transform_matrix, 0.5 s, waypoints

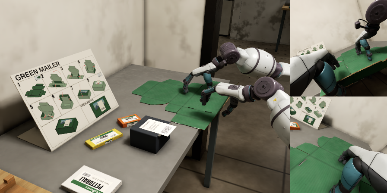R 851 -32 24, 4 17 -99, 100 -1 4, 100, tips 21 -2 153, 30 118 154, 5 119 154. L 707 166 65, 41 -22 -89, -91 1 -42, 74, tips 21 -11 153, 30 -106 155, 6 -106 154. Base. Camera 482 1243 596, 42 -80 -42, -88 -47 0
right matrix: 0.002 0.999 0.038 0.851 0.986 -0.008 0.166 -0.032 0.166 0.037 -0.985 0.024; gripper: 0.100; thumb: 0.021 -0.002 0.153; index: 0.030 0.118 0.154; middle: 0.005 0.119 0.154
left matrix: -0.101 -0.906 0.411 0.707 -0.976 0.009 -0.218 0.166 0.194 -0.423 -0.885 0.065; gripper: 0.074; thumb: 0.021 -0.011 0.153; index: 0.030 -0.106 0.155; middle: 0.006 -0.106 0.154
base: 0.000 0.000 0.000

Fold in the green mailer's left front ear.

right matrix: 0.005 1.000 0.012 0.851 0.985 -0.007 0.173 -0.032 0.173 0.011 -0.985 0.007; thumb: 0.020 -0.002 0.154; index: 0.030 0.119 0.154; middle: 0.005 0.118 0.156
left matrix: -0.112 -0.910 0.400 0.781 -0.970 0.013 -0.241 0.145 0.214 -0.415 -0.884 0.076; gripper: 0.075; thumb: 0.021 -0.010 0.153; middle: 0.005 -0.106 0.155
